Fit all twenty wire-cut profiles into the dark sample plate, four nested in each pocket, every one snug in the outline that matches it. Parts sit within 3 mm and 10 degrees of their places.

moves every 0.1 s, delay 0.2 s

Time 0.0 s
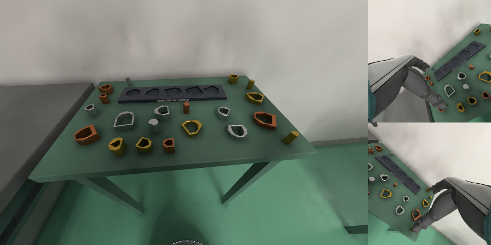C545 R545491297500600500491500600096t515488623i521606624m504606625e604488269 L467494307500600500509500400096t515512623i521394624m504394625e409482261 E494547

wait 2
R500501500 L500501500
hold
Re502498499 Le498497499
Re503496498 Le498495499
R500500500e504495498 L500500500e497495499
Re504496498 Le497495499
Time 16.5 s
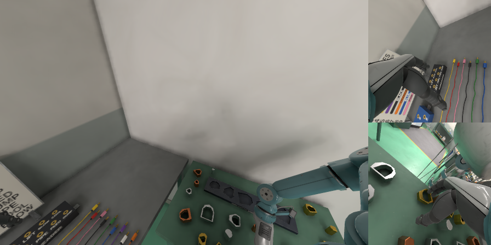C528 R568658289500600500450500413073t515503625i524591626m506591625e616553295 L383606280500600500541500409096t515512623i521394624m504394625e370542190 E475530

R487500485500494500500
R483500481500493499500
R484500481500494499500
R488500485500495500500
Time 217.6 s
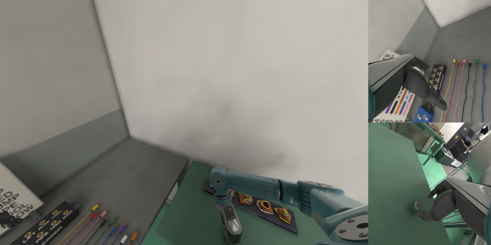C528 R544652301500600500524500403027t515518624i515576626m506543574e597589296 L383606280500600500541500409096t515512623i521394624m504394625e370542190 E475530

R507518501i500494500
R503516501t500505500i500494500
R500509500t500504500i500494500
R500503500t500504500i500494500
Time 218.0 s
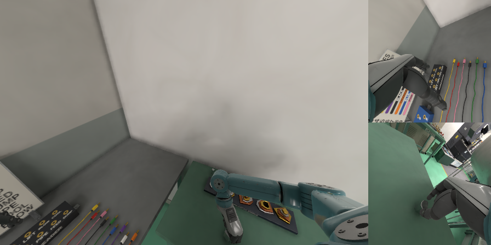C528 R547659302500600500523500403017t515524625i515569626m506543574e596590295 L383606280500600500541500409096t515512623i521394624m504394625e370542190 E475530

Rt500505500
Rt500504499i500495498
Rt501510497i501489496m500500498
Rt501515496i502484495m500500497
Rt501516495m500500497
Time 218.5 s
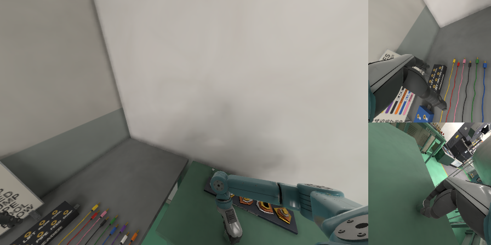C528 R547659302500600500523500403013t515526625i515565626m506543574e596590295 L383606280500600500541500409096t515512623i521394624m504394625e370542190 E475530

Rm500500497
Rm500500497
Ri503484495m500500497
Rm500500497
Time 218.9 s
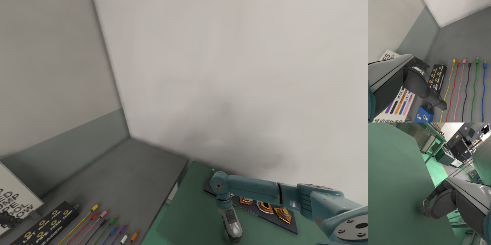C528 R547659302500600500523500403012t515527624i515565625m506543570e596590295 L383606280500600500541500409096t515512623i521394624m504394625e370542190 E475530

hold
Rt501515496m500500497e499506494
Re498510490
R500498499e498509491
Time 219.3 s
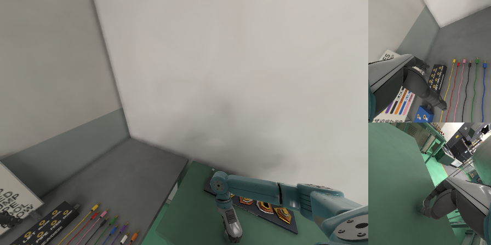C528 R547659302500600500523500403012t515527624i516565625m506543567e596591294 L383606280500600500541500409096t515512623i521394624m504394625e370542190 E475530

R500493500m500501498e501503496
R502486501500502500500
R504478502500508500500
R507473504500516500500
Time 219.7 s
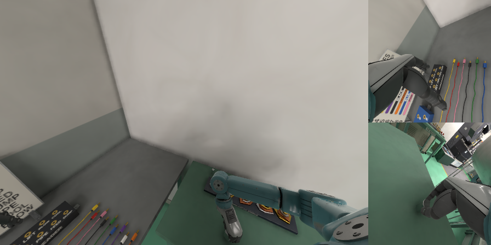C528 R547658302500600500523500403012t515527624i516565625m506544564e596593292 L383606280500600500541500409096t515512623i521394624m504394625e370542190 E475530

R512475506500526500500
R517482508499533500500
R519490510499537501500
R519496510500539501500
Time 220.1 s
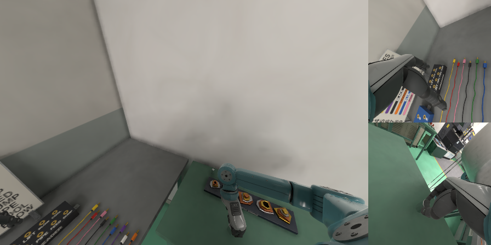C528 R551647303500600500495500400012t515527624i516565625m506544563e606584290 L383606280500600500541500409096t515512623i521394624m504394625e370542190 E475530

R519499510500540500500
R519499510500538500500
R517499509500534500500e520465489
R514499508501530500500
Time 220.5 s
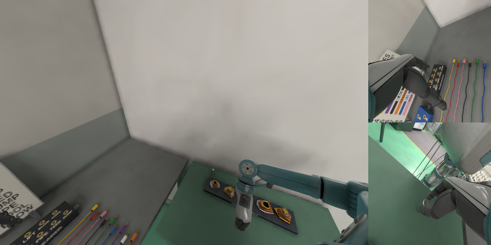C528 R559646307500600500442500419012t515527624i516565625m506544563e618570284 L383606280500600500541500409096t515512623i521394624m504394625e370542190 E475530

R512500507501528500500e512473491
R512500507500528501500e511489480
R514500506500528501500e510504469
R516500507500531500500t503515496m500501499e508519455
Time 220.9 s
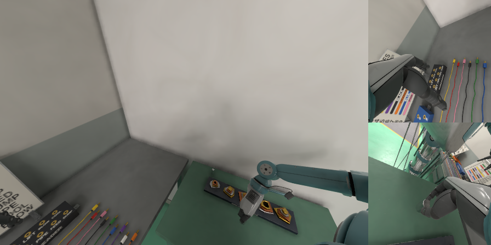C528 R564646310500600500415500447012t515527624i516565625m506544563e622561281 L383606280500600500541500409096t515512623i521394624m504394625e370542190 E475530

R518500509500536500500e503530445
R519500510500539500500e497533442
R519499509500539499500e491532445
R519499509500539499500e488526452
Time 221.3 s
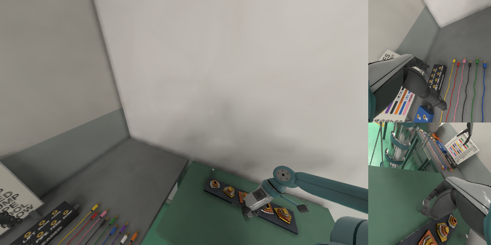C528 R572646314499600500400499499013t516527624i516564625m506545562e624571257 L383606280500600500541500409096t515512623i521394624m504394625e370542190 E475530

R519500510500540500500e487520460
R518500510501540500500e483521463
R518500510501540500500e481521467
R518499510500540500500e480520473
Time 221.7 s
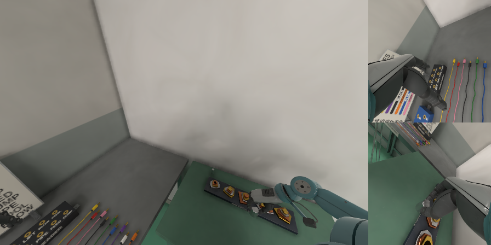C528 R580646318499600500416500554013t516527624i516564625m506545562e618581240 L383606280500600500541500409096t515512623i521394624m504394625e370542190 E475530

R518499510500539500500e478521479
R518499510500539500500e473527483
R518499510500540500500
R518499510500540500500
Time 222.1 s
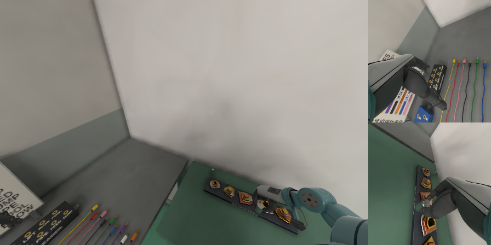C528 R588646322500600500458500591013t516527624i516564625m506545562e609590230 L383606280500600500541500409096t515512623i521394624m504394625e370542190 E475530

R518499511500540499500
R517500510500537499500
R515500509500533500500t500515496
R511499507500527500500
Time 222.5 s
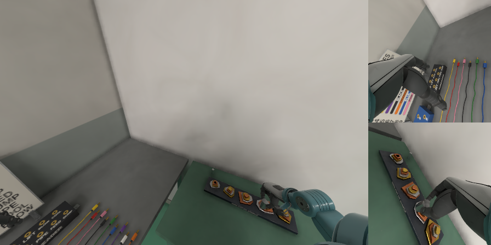C528 R596646326499600500515500599013t516527624i516564625m506545562e594604231 L383606280500600500541500409096t515512623i521394624m504394625e370542190 E475530

R508499505500519499500
R505499504500512499500
R502499502500507500500
R501500501
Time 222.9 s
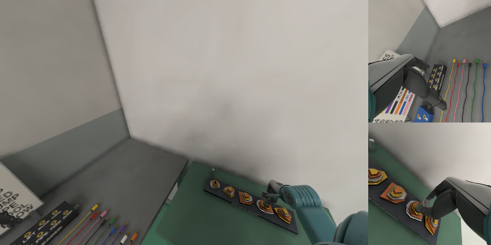C528 R601646328500600500548500587013t515527624i516564625m506545562e586610235 L383606280500600500541500409096t515512623i521394624m504394625e370542190 E475530

hold
hold
hold
hold
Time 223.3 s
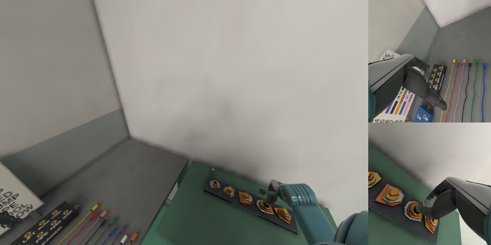C528 R601646329499600500552500585013t515527624i516564625m506545562e585610236 L383606280500600500541500409096t515512623i521394624m504394625e370542190 E475530

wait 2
R500503499500501499500
R500507499501502498500e500499496
R500507499e505497496
R501505500e508496498
R500503500500499500500e506496499
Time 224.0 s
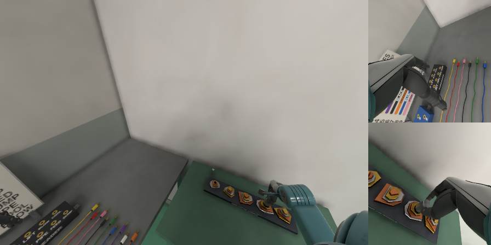C528 R601648329501600501553499585013t515527624i516564625m506545562e585610235 L383606280500600500541500409096t515512623i521394624m504394625e370542190 E475530

R499501500
R499500499500501500500
R500500499500503500500
R501500500
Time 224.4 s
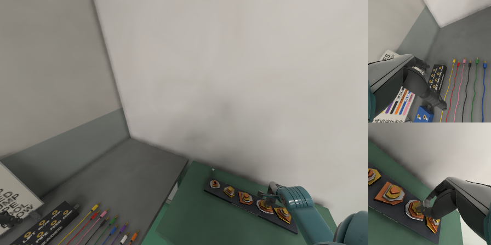C528 R601649329501600501553498585013t515527624i516564625m506545562e587609235 L383606280500600500541500409096t515512623i521394624m504394625e370542190 E475530

R501501500500499500500
R501501500500497500500
R500501501500497500500
R500500501500500500500
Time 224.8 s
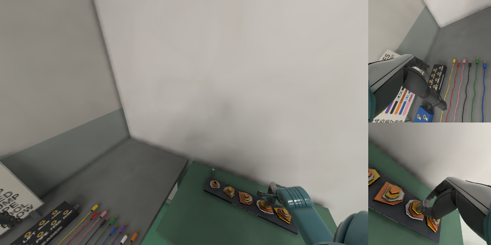C528 R602650328501600501554498584013t515527624i516564625m506545562e586609234 L383606280500600500541500409096t515512623i521394624m504394625e370542190 E475530

R499500500
hold
hold
R500500500
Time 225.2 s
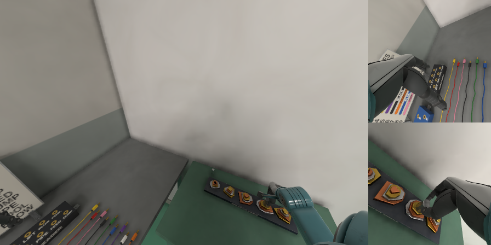C528 R602650328501600501553499585013t515527624i516564625m506545562e586609235 L383606280500600500541500409096t515512623i521394624m504394625e370542190 E475530

R500500500500501500500
hold
hold
R500504500t503515496
R500509500
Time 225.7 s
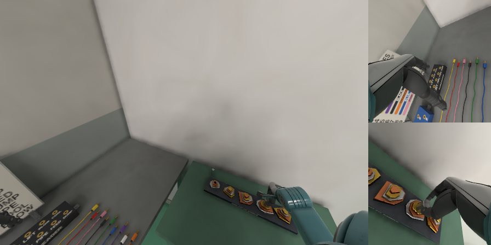C528 R602650329501600501554498584013t515527624i516564625m506545562e586609235 L383606280500600500541500409096t515512623i521394624m504394625e370542190 E475530

R500512500
R500512500
R500509500
R500505500
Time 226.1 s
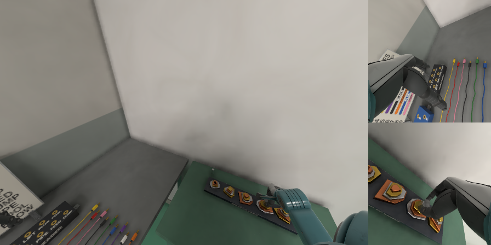C528 R602654329501600501554499584013t516527624i516564625m506545562e585610235 L383606280500600500541500409096t515512623i521394624m504394625e370542190 E475530

hold
hold
hold
Rt500508498i500492498
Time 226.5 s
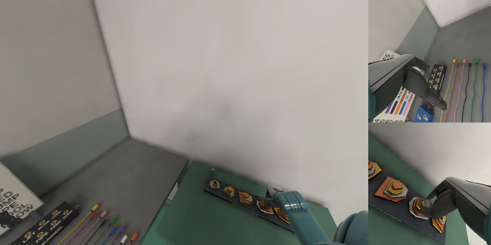C528 R602656329501600501554499584013t516527624i516564625m506545562e584610235 L383606280500600500541500409096t515512623i521394624m504394625e370542190 E475530

Rt500499500i500499500
Ri500501500
Rt500499500i501502500
Rt500499500i500502500
Rt500497500i500503500
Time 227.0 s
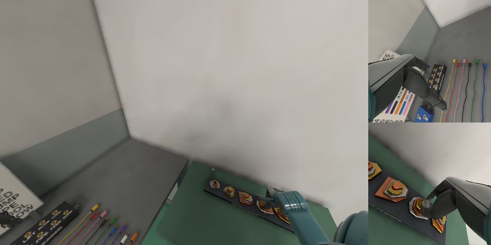C528 R602656329501600501554498584015t516525624i516566626m506545562e584610235 L383606280500600500541500409096t515512623i521394624m504394625e370542190 E475530

Rt500494500i500507500m500499504
Rt500496500i500506500m500498507
Rm500499508
Rt499499500m500499507
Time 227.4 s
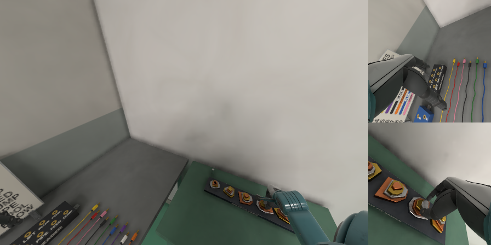C528 R602656329501600501554498584020t516523624i516569626m506545563e584610235 L383606280500600500541500409096t515512623i521394624m504394625e370542190 E475530

R500497500t499502500i499498500m500500505
R499492500t500506499i500494499m500500502
R495489504t500502500i500497500m500500502
R488488511500502500500t500502500i500496499m500500501
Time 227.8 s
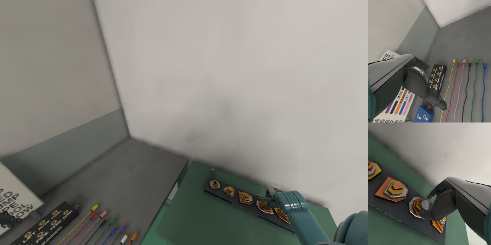C528 R602656329501600501554499584022t515521624i515573626m506543573e584610235 L383606280500600500541500409096t515512623i521394624m504394625e370542190 E475530

R477491522500504500500t500507499i501492498m500500499
R467496531500506500500t500499500i500499500m500501500
R460499537500508500500t500504499i500496499m500500499
R456499541500508500500t500497501i499504501m500500501e477509549
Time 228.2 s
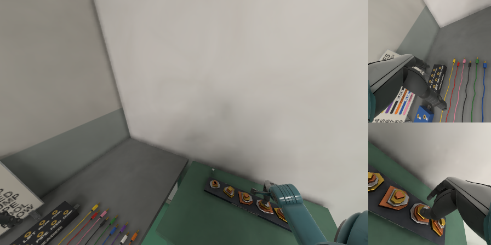C528 R595651335501600501557498582012t515527624i516565624m506543573e579614244 L383606280500600500541500409096t515512623i521394624m504394625e370542190 E475530

R454500543500508501500e482504552
R455500543500509500500e474501552
R454500543500509500500e472496552
R453499543500508501500e473491552
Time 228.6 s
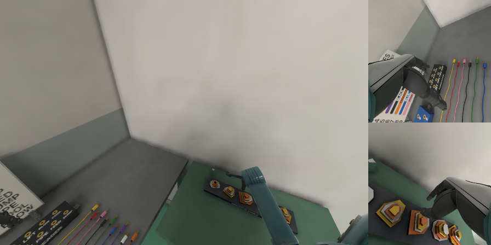C528 R577651353501600501567499575016t515525624i515568625m506543574e569617265 L383606280500600500541500409096t515512623i521394624m504394625e370542190 E475530

R457500540500507501500e472488548
R461500536500507500500e476485543
R469501529500506500500e481484534
R479501520500504500500
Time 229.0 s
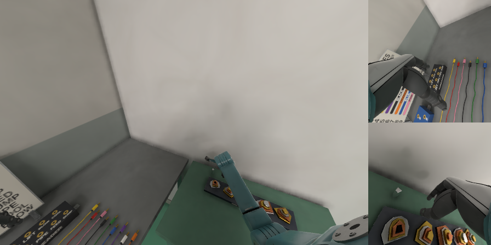C528 R558651370500600500575500566017t515524624i515569625m506543574e558612286 L383606280500600500541500409096t515512623i521394624m504394625e370542190 E475530

R486502512500502501500
R492502507
R496502503
R499501501501500500500
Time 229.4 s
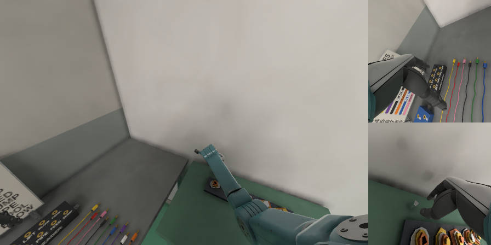C528 R550652378501600499579500562017t515524624i515569625m506543574e554608293 L383606280500600500541500409096t515512623i521394624m504394625e370542190 E475530

hold
hold
R497507503t500504500i500498500e502497505
R495514506t500506500i500496500e503494509
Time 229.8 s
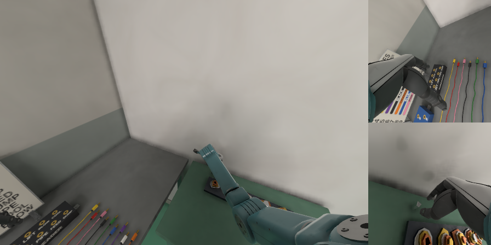C528 R549652379500600500579500562017t515524624i515569625m506543574e553608293 L383606280500600500541500409096t515512623i521394624m504394625e370542190 E475530

R497517506t500506500i500496500e501495508
R498516503t500505500i500496500
R499509501t500504500i500496500
Rt499504500i500496500
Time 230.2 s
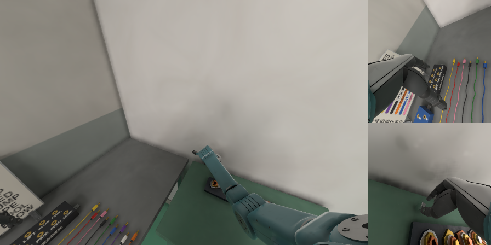C528 R548657380501600500579500562010t515529624i515566625m506543574e553606296 L383606280500600500541500409096t515512623i521394624m504394625e370542190 E475530

R500500500t499504500i500495500
Rt500505500i501495500
Rt500503500i500495500
Rt501504499i501496499
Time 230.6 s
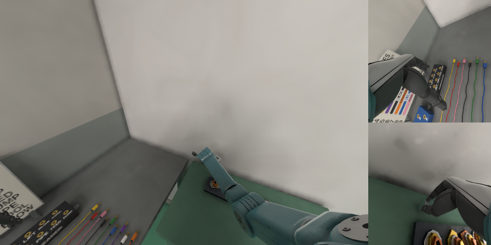C528 R548659381500600500579500562003t515534625i515561626m506543574e553606296 L383606280500600500541500409096t515512623i521394624m504394625e370542190 E475530

Rt501510496i501491496m500500498
Rt502516494i503486494m500500497
Rm500500497
Rt501515495i502486495m500500497
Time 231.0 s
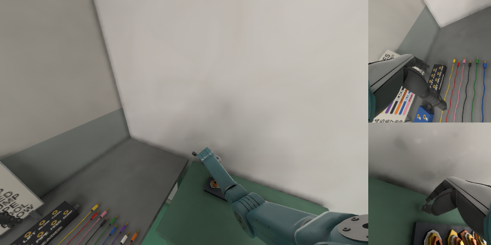C528 R548659381500600500579500562001t515535624i516559625m506544573e553606296 L383606280500600500541500409096t515512623i521394624m504394625e370542190 E475530

Rm500500497
R500497500m500500497
R500491500t502515495m500500497
R500483498500495500500
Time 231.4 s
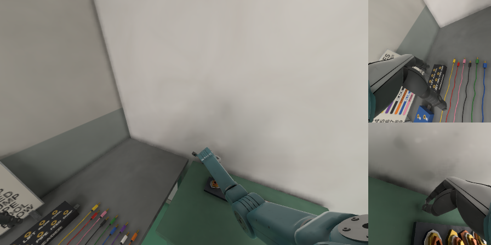C528 R548659381500600500579500562000t515536624i516559625m507544570e553606296 L383606280500600500541500409096t515512623i521394624m504394625e370542190 E475530

R499476495499488500500m500500497
R499476491499479500500
R498481487500470500500m500500497
R497488484500463500500
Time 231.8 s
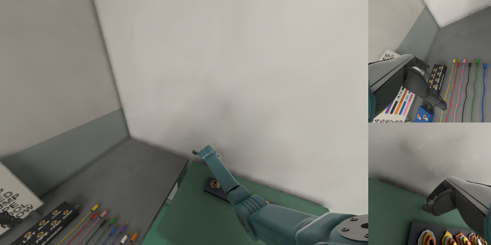C528 R548653380500600500574500568000t515536624i516559625m507544566e556607294 L383606280500600500541500409096t515512623i521394624m504394625e370542190 E475530

R497494482499460500500e546502480
R497498482499459500500m500501499
R497500483499459501500
R497500483499459501500
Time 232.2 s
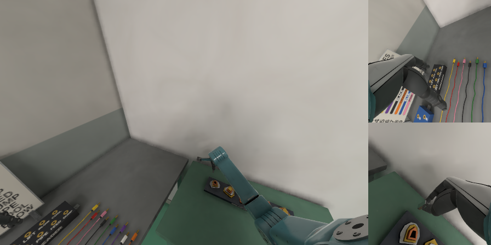C528 R546647374501600500533500595000t515536624i516559625m507544564e571610286 L383606280500600500541500409096t515512623i521394624m504394625e370542190 E475530

R498500483499459501500
R497500483499459501500
R498500483499459502500
R498501483499459502500
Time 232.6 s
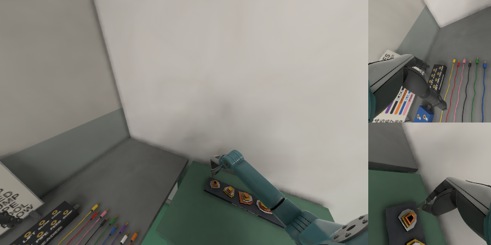C528 R545647366501600499474501596001t515536624i516559625m507545563e589605281 L383606280500600500541500409096t515512623i521394624m504394625e370542190 E475530

R498500484500459501500
R498500484500459501500
R498500484499459501500
R498500484499459501500e494495515
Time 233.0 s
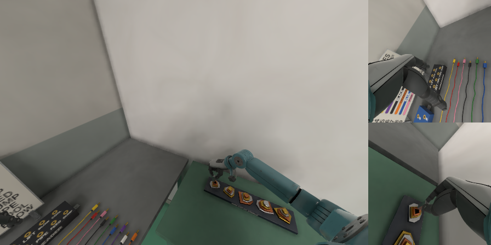C528 R543647358501600500419501559001t515536624i516559625m507545563e601593286 L383606280500600500541500409096t515512623i521394624m504394625e370542190 E475530

R497500484499459501500
R497500483499459501500
R497500483499459500500
R497500483499460500500
